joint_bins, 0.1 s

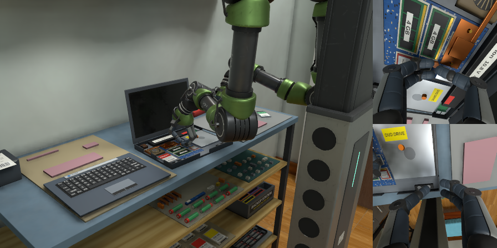R joints -8 -14 121 39 -96 110, 369 -115 937, 0 -1 -100, -8 -100 1, 20, tips 0 -19 146, 12 18 147, -12 18 147. L joints -33 -3 97 -29 -66 -132, 459 35 860, 0 0 -100, 98 18 0, 0, tips 0 10 129, 12 -10 131, -12 -6 130. Torso joints 727. Base. Camera -412 984 1441, 62 -69 -36, -74 -67 2

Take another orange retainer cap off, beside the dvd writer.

128 128 128 128 128 128 40 128 128 128 128 128 128 128 128 128 128 128 129 128 127 128 1 128 128 128 128 128 128 128 128 128 128 128 128 128
